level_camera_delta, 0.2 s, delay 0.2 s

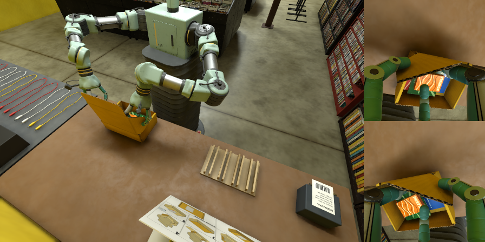R -433 586 608, 7 94 -34, -16 35 92, 51, tips 0 -32 146, 33 15 147, -28 16 146. L -208 584 507, -31 94 -17, -79 -35 -50, 51, tips 0 32 147, 33 -15 147, -28 -16 147. Base. Camera 768, 0 76 65, 100 0 0

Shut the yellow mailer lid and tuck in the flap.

R536495494507581471497t500500500i493502499m500500500 L471496523527419514497t500500500i492498499m500500500 B500500500
